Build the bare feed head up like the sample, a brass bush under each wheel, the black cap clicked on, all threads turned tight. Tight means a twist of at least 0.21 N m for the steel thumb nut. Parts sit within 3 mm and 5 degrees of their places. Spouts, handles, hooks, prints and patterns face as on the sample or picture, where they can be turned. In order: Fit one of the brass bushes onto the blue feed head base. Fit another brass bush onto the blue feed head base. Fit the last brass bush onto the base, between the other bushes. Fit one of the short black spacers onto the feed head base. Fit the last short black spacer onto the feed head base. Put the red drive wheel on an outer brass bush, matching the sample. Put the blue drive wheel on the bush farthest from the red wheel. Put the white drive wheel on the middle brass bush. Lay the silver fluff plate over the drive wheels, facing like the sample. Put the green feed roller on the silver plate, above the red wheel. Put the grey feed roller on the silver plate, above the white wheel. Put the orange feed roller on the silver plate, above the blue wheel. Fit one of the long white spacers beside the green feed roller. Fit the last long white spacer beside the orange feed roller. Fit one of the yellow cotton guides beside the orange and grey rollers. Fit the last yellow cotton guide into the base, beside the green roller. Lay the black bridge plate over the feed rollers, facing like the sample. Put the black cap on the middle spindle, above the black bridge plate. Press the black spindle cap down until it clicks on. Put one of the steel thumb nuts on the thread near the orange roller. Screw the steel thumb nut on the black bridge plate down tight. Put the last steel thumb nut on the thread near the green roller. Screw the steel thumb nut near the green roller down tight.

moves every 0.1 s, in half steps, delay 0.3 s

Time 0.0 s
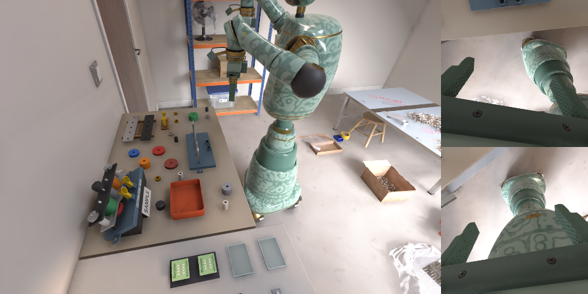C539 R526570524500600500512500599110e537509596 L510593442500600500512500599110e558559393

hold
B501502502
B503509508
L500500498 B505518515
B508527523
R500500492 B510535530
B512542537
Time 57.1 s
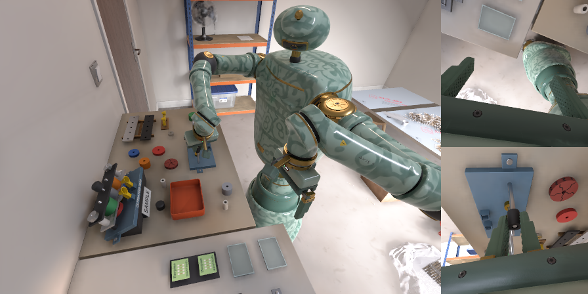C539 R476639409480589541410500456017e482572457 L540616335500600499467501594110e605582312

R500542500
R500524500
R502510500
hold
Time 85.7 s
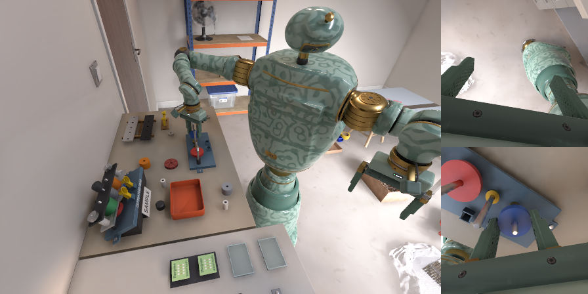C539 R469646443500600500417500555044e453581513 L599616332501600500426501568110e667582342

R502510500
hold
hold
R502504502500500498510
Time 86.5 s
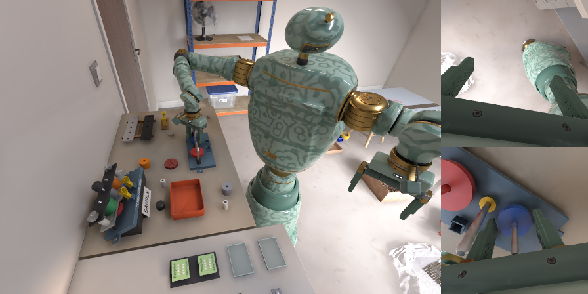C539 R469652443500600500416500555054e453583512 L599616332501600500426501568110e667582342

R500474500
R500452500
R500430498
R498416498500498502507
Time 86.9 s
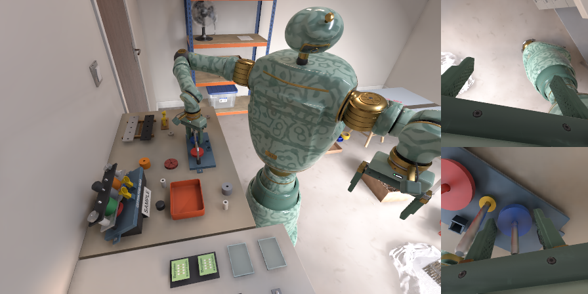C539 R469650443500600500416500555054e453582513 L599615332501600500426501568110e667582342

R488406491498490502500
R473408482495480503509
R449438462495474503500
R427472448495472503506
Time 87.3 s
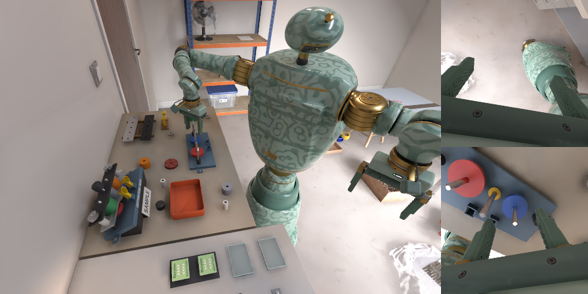C539 R468633442499600499415500552061e454578514 L599615332501600500426501568110e667582342

R417506439493472503500
R415526439493472503507e485502456
R415534439493474503500
R415536439491474504506
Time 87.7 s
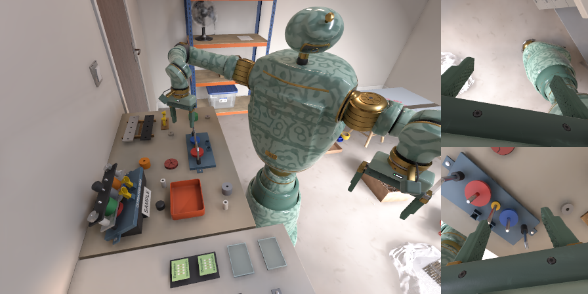C539 R455625432498600494406501535074e452575508 L599616332501600500426501568110e667582342

R415538439491472504500
R415538439491472502500
R415536439491474502500
R417536439491474502500
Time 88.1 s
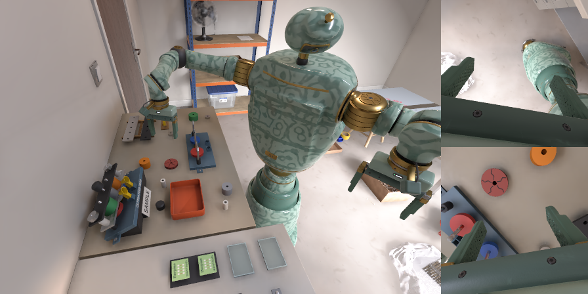C539 R437632419499599489401501515087e448577497 L599615332501600500426501568110e667582342

R417536439491472502500
R417538439491472502500
R420538442493476503500
R427538448493478503500
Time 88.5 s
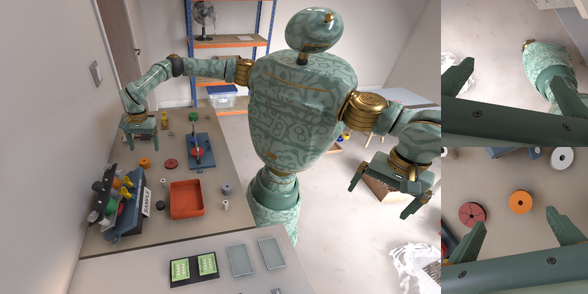C539 R419639406502599483400501495087e446583482 L599615332501600500426501568110e667582342

R447536462
R464532476
R482520490500500502500
hold
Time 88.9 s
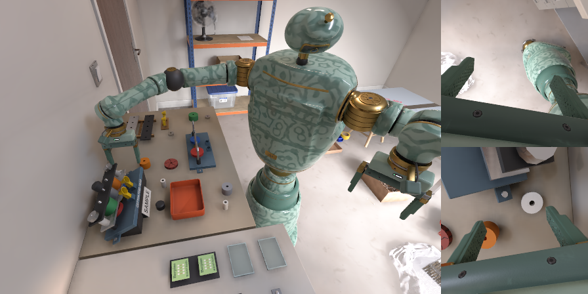C539 R405647395505598480402501480087e449590461 L599616332501600500426501568110e667582342

R498502500
hold
hold
R500516498500500502479
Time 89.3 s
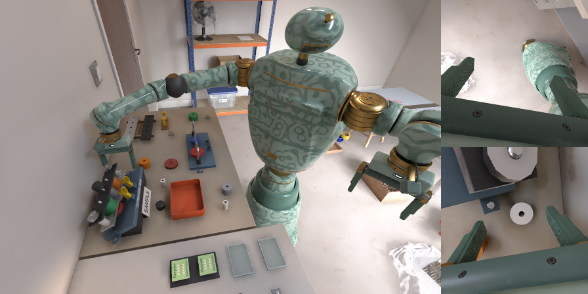C539 R402650393505598479402501480087e451592456 L599615332501600500426501568110e667582342

R503530495
R503530495
R500520498
R500510500
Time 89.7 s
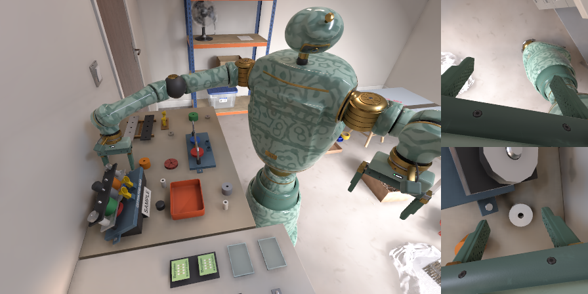C539 R403653393504598479402500480066e451593456 L599615332501600500426501568110e667582342

hold
hold
R500498500500500500463
hold
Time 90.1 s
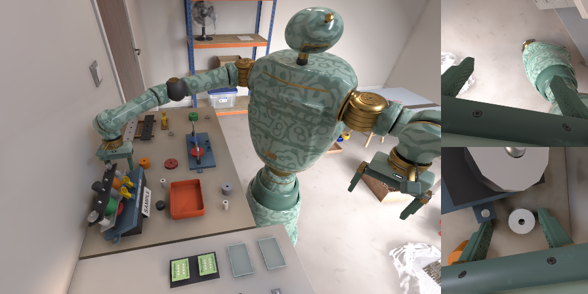C539 R403656392504598479402500480066e452595454 L599615332501600500426501568110e667582342

hold
R502500502
R502496502
R500476502500498500493
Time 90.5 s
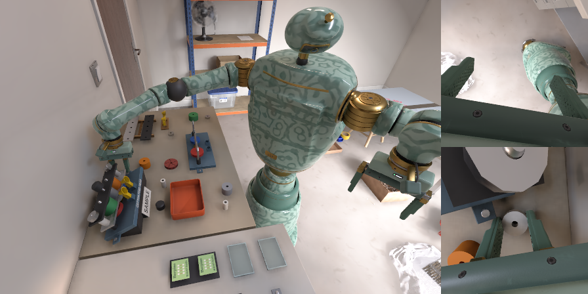C539 R402656392504598479402500480034e452595454 L599616332501600500426501568110e667582342

R500450500500496500504
R502420500500496500500e493456503
R506404501500494500500e492446507
R522406513500492500500
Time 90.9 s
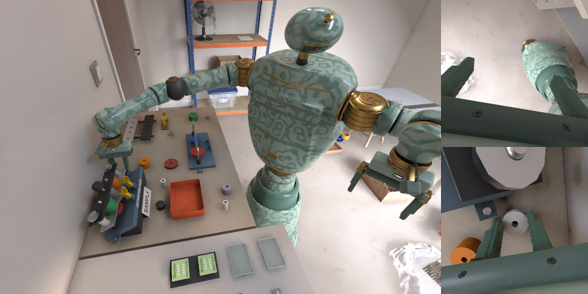C539 R402651392504598479402500479034e451592455 L599616332501600500426501568110e667582342

R544422526500492498500
R567448541500492498500
R588474549500492498500
R597488553500490498500
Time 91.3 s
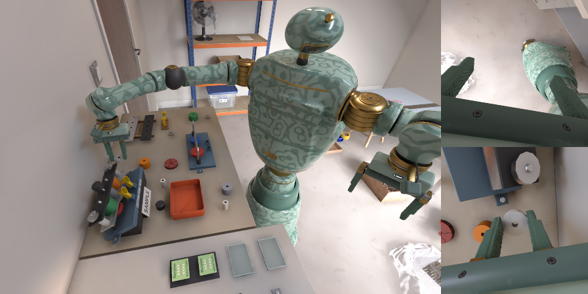C539 R407632395505598480404499474034e448582464 L599616332501600500426501568110e667582342

R597490553500490498500
R595490555501492496500
R597490555501492496500
R597490553500490498500e512492570
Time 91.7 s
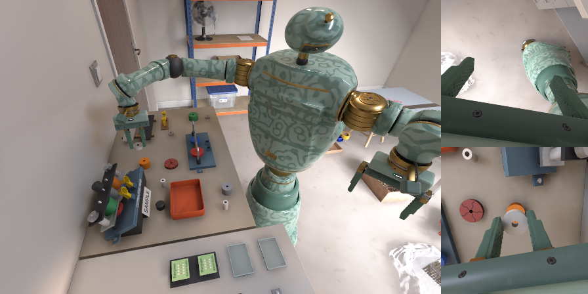C539 R426628406505598480405498467034e447580485 L599616332501600500426501568110e667582342

R597488553500490498500e514488560
R595488553501492496500
R595488553500492498500
R595490553500492498500
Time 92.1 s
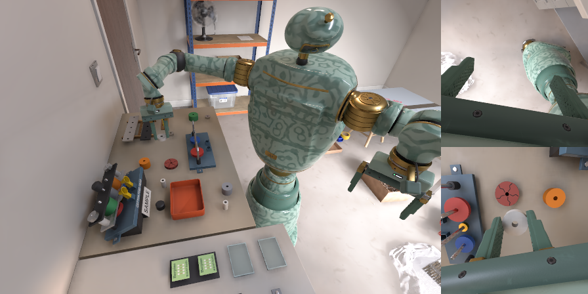C539 R446626417507598480408499462034e449579500 L599615332501600500426501568110e667582342

R590492550500492498500
R567504539500494498500
R544514526500496498500
R522514511
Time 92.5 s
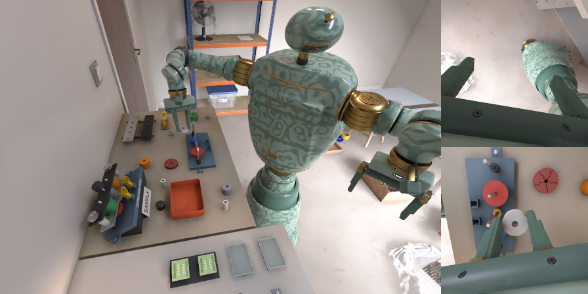C539 R466624429508598481410499457034e452579511 L599615332501600500426501568110e667582342

R507510504
R502506500
R502504500
hold
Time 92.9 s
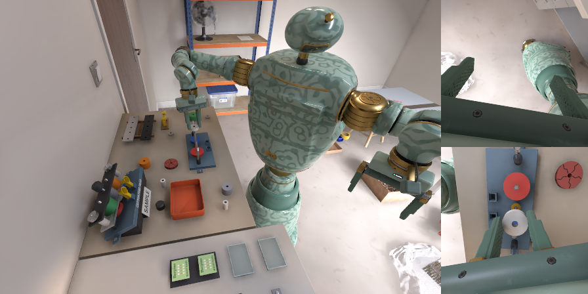C539 R471627432509598481411500455034e453580513 L599615332501600500426501568110e667582342

R500500500
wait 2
R502506500
R502514500
R502518502
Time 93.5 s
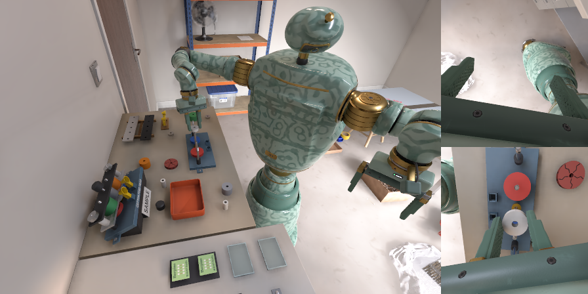C539 R471627432509598481411500455034e453580513 L599615332501600500426501568110e667582342

R502520502
R500532502
R500544502
R500554500
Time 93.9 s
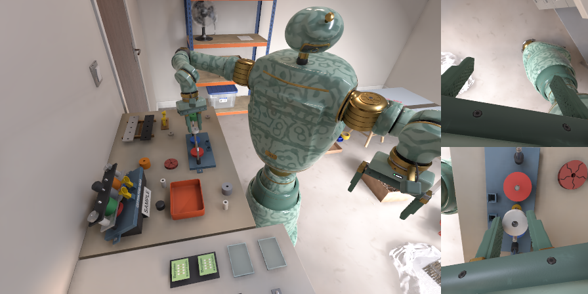C539 R472630432509598481411500455034e453581514 L599615332501600500426501568110e667582342

R502558500
R502556502
R502550502
R500536502
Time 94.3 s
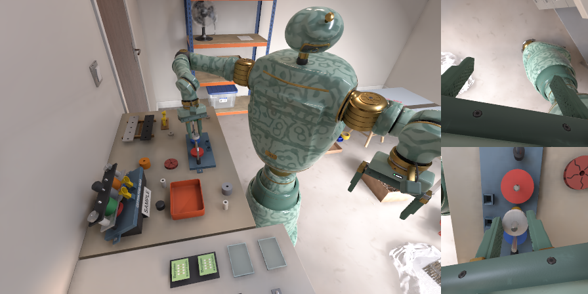C539 R472641432509598481411500455034e453585513 L599615332501600500426501568110e667582342

R502522500
R502510500
hold
hold
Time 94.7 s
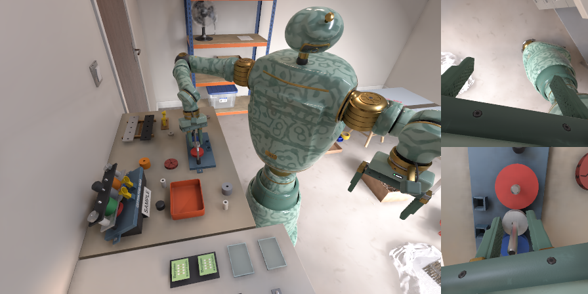C539 R471650432509598481411500455034e453588513 L599615332501600500426501568110e667582342

R502504502502500500510
hold
hold
R500498500
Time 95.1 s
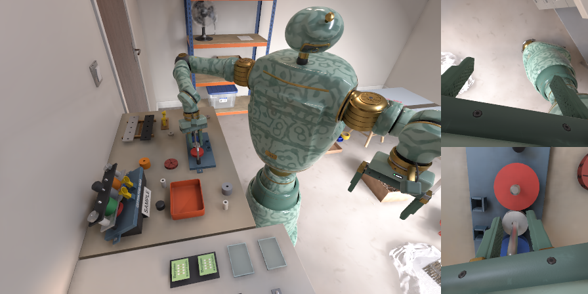C539 R472651432509598481411499455036e453588513 L599616332501600500426501568110e667582342

R500494500
R500474500
R500450500
R500426500
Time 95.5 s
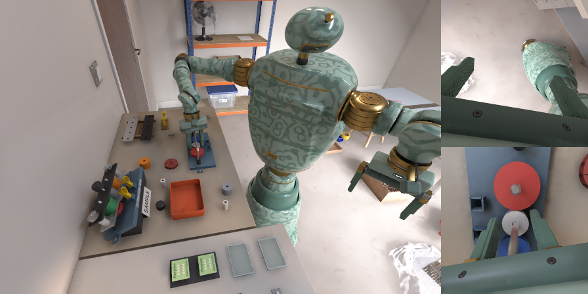C539 R472651432509598482411500455044e453588513 L599615332501600500426501568110e667582342

R496416501500500500504
R473428511502502500500
R448452524504506501507
R423482537506508501500
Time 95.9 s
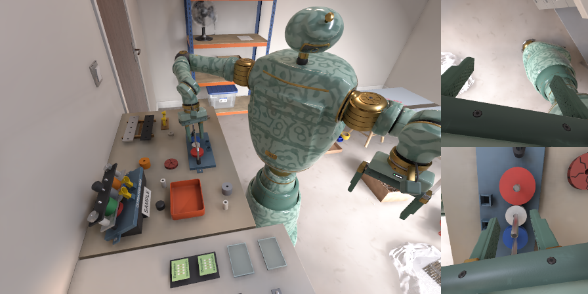C539 R471637432509598481411499455048e453584514 L599615332501600500426501568110e667582342

R407506543506510501507
R402518548507512504500
R400522548509512504506
R400522548509510504500
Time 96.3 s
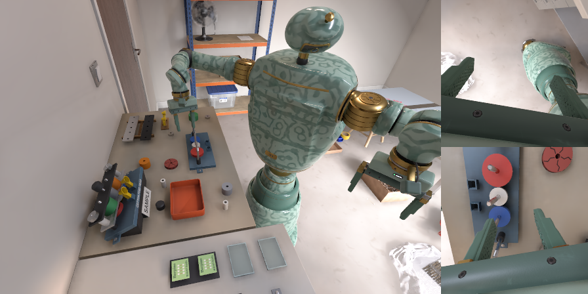C539 R456631439507598484408500460062e457583520 L599615332500600500426501568110e667582342

R399522550507510504507
R399522550507512504500
R399522550507512504500
R400520548509510504500e489496485
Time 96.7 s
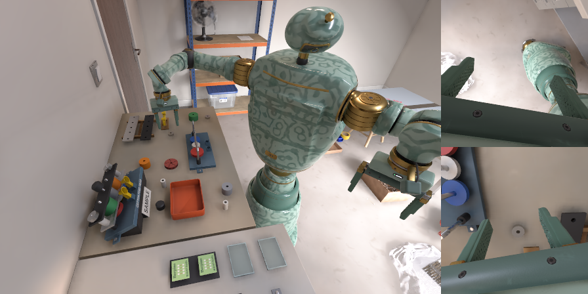C539 R435636449505599489405501467075e458585523 L599615332500600500426501568110e667582342

R398520548509510504500e487494477
R398520548509510506500
R400522548509510504503
R404522547507510504500
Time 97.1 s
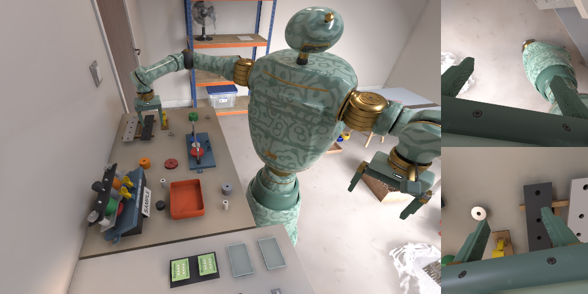C539 R413640459503600494403501475075e456584520 L599615332500600500426501568110e667582342

R413524543507510504500
R434526533
R455526521
R477516511
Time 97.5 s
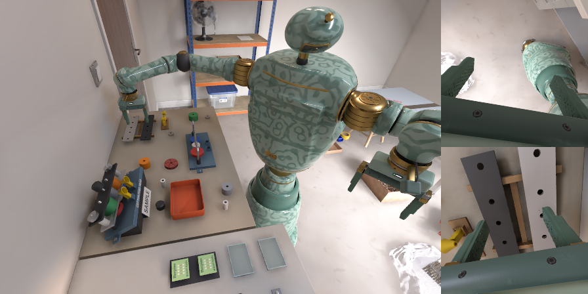C539 R393645469501600499402501483078e452585511 L599615332500600500426501568110e667582342

R491506504
hold
hold
hold
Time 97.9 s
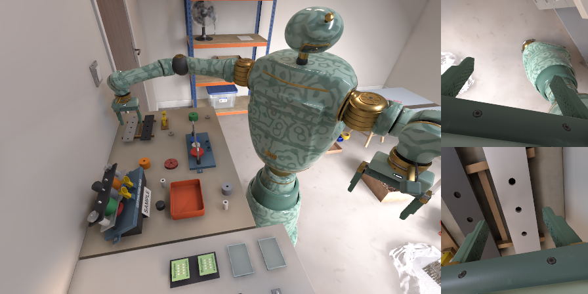C539 R387648471501600500401501483078e450587506 L599615332501600500426501568110e667582342

hold
R501510496500500500495
R502522492500500502493
R502528492
R502524498
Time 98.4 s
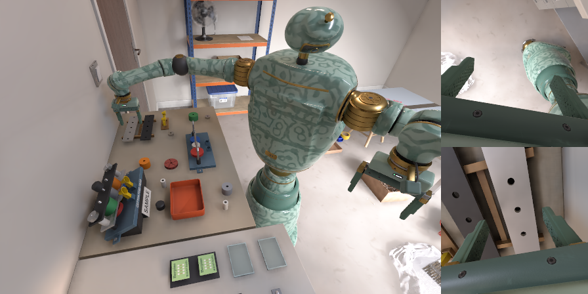C539 R387649471500600500401500483073e450587506 L599615332501600500426501568110e667582342

R502518500
R500510500
R500506500
hold
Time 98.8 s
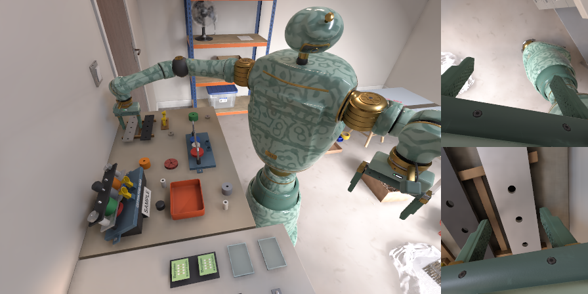C539 R387655470499600500401499483071e450589505 L599615332501600500426501568110e667582342

hold
R500498500500500500470
hold
hold
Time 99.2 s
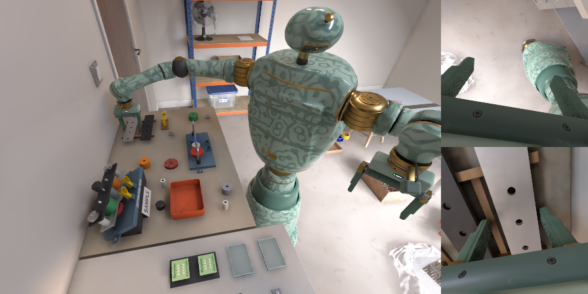C539 R387656470499600500401499483071e450589505 L599615332501600500426501568110e667582342

hold
R502496500
R504488499500494500500
R507478497500486500490
R516474493500476500500
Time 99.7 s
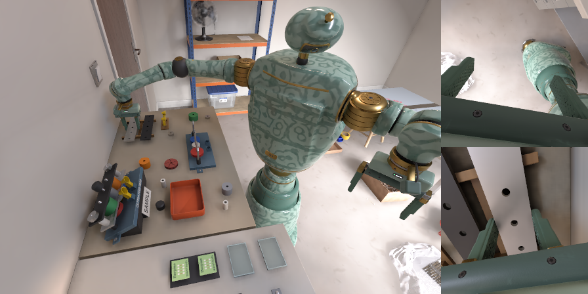C539 R387655470500600500401499483048e450589505 L599615332501600500426501568110e667582342

R525476487500466498500
R530480484500462498500
R530484482498462498500
R530486482498462498500
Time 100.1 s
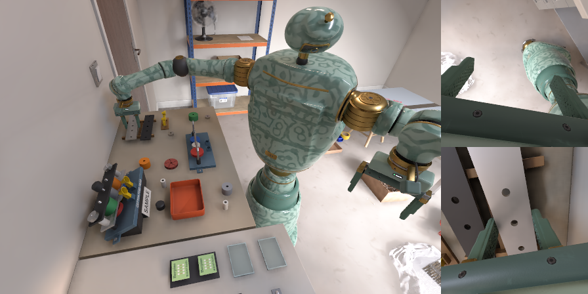C539 R389651469499600500405499470048e451588508 L599615332501600500426501568110e667582342

R532486484500462500500e505490515
R532488482500460500500
R532488482500460498500
R532488482500462498500
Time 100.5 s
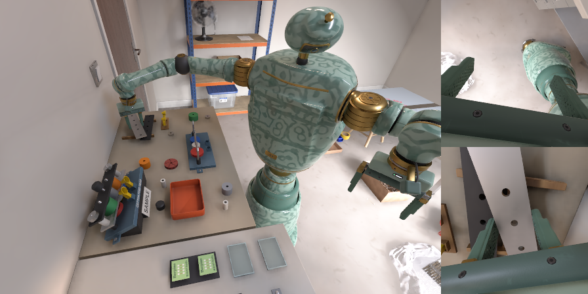C539 R396648465500600500417500444048e452587512 L599615332501600500426501568110e667582342

R530488482498462500500
R530488482498462500500
R532490484500462498500
R532490484500462498500
